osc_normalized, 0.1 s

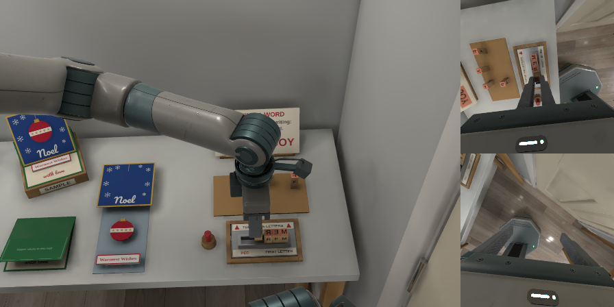R 404 -179 228, 0 0 -100, 0 -100 0, 128. L 566 173 74, 0 0 -100, -44 -90 0, 15. Base. Camera 272 -355 1007, 28 59 -76, 89 -46 -3

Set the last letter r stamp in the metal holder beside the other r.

[0.000, 0.000, 0.000, 0.000, 0.000, 0.000, -1.00, 0.000, 0.000, -0.003, 0.000, 0.000, 0.000, 0.86, 0.000, 0.000, 0.000]
